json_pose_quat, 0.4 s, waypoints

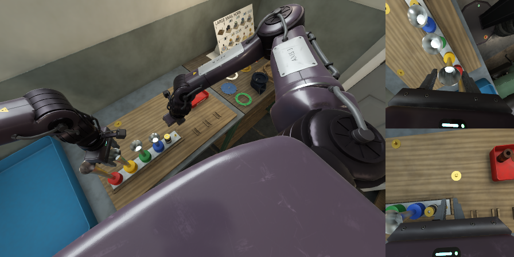R 495 -176 141, 37 5 -93, 14 -99 0, 16. L 429 107 226, -1 0 -100, -88 48 0, 61. Camera 113 -38 752, 41 -28 -87, -55 -83 0
{"right": {"position": [0.495, -0.176, 0.141], "rotation": [0.013, -0.979, -0.067, -0.191], "gripper": 0.016}, "left": {"position": [0.429, 0.107, 0.226], "rotation": [0.003, 0.512, -0.859, -0.001], "gripper": 0.061}}

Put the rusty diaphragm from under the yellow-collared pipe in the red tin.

{"right": {"position": [0.495, -0.176, 0.140], "rotation": [0.014, -0.979, -0.067, -0.191]}, "left": {"position": [0.429, 0.107, 0.227], "rotation": [0.003, 0.093, -0.996, -0.003]}}
